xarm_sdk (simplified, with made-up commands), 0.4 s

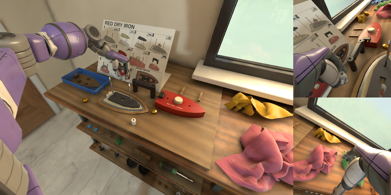R 462 -202 217, 0 0 -100, 100 0 0, 96, tips 15 -12 123, 21 106 124, 4 106 125, -13 107 122. L 514 499 88, -10 -19 -98, -89 45 1, 10, tips 15 -34 124, 24 -57 125, 6 -61 126, -10 -40 59. Base. Head 41 43. Camera 175 54 458, 55 48 -68, 65 -76 0
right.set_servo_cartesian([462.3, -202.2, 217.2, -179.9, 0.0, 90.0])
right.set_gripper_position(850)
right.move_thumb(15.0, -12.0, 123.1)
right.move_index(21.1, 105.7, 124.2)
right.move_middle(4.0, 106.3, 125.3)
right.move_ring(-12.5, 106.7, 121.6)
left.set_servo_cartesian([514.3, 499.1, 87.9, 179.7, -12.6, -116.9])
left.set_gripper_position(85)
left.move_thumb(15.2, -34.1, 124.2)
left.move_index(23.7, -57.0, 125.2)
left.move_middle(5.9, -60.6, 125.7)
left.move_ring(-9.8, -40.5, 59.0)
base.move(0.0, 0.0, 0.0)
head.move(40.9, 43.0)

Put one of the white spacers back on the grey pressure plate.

right.set_servo_cartesian([462.1, -202.3, 217.8, -179.9, 0.0, 90.0])
left.set_servo_cartesian([455.5, 486.2, 171.8, 179.6, -12.8, -102.3])
left.set_gripper_position(0)
left.move_thumb(16.2, -46.1, 120.2)
left.move_index(22.7, -51.3, 123.5)
left.move_middle(5.9, -53.6, 122.6)
left.move_ring(-9.9, -41.5, 56.8)
head.move(40.8, 43.0)
